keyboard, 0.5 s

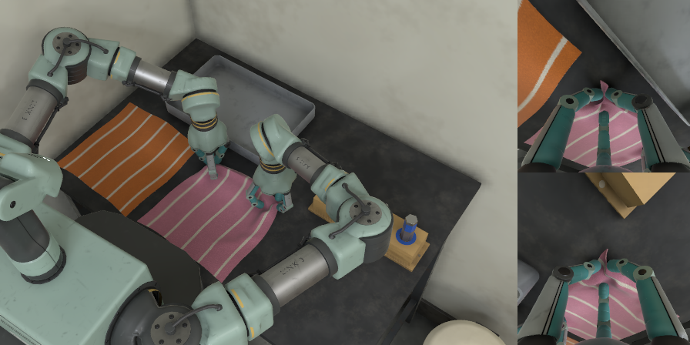R -19 1138 735, 0 100 0, -40 1 -92, 26, tips 0 -14 147, 12 7 147, -31 18 146. L -173 1137 856, 0 100 0, 80 0 59, 23, tips 0 11 147, 8 -5 147, -32 -18 147. Base. Camera 1153, -4 81 58, 100 5 0

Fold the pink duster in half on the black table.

R> x18 thumb 0 8 -3 index -10 -6 -6 middle 11 -6 -3 L> x17 thumb 0 -3 -1 index -7 4 -3 middle 4 2 -1
